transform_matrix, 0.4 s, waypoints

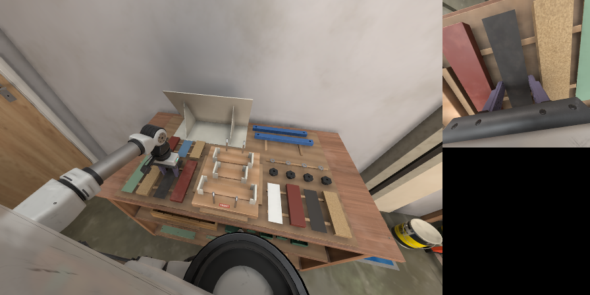R 530 361 36, 0 0 -100, -13 99 0, 49. Base. Camera 246 26 591, 66 22 -72, 32 -95 0
matrix: -0.992 -0.125 0.001 0.530 -0.125 0.992 -0.005 0.361 -0.001 -0.005 -1.000 0.036; gripper: 0.049
base: 0.000 0.000 0.000

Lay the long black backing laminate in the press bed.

matrix: -0.994 0.110 0.001 0.530 0.110 0.994 -0.004 0.331 -0.001 -0.004 -1.000 0.095; gripper: 0.046
